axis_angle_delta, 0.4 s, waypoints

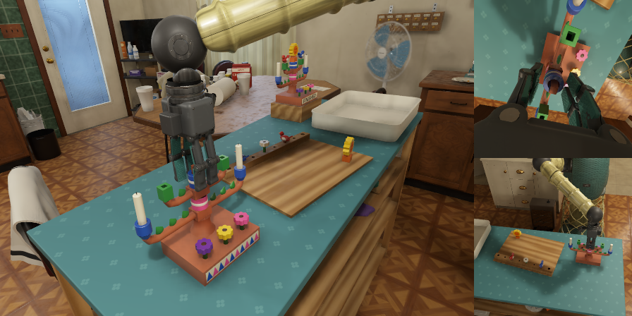R 855 16 168, 0 0 -100, -99 14 0, 47. Camera 503 370 436, 52 -73 -44, -83 -56 -5

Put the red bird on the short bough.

position: 0.1 -2.0 5.4; rotation: 0.12 -0.14 -0.98 0.3
